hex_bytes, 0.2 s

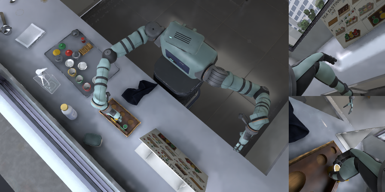R -145 1436 369, -1 100 -5, 83 -2 -55, 21, tips 13 23 104, 18 55 105, 3 58 106. L 548 1335 210, -1 100 0, 40 0 92, 81, tips 13 10 103, 18 -89 104, 3 -89 105. Base. Camera 1479, 2 94 34, 100 -2 0

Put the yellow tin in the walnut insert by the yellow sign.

7FD808839800800800EDC800800800800800800800800800800800800800800800000800800800800800800800800800800800800
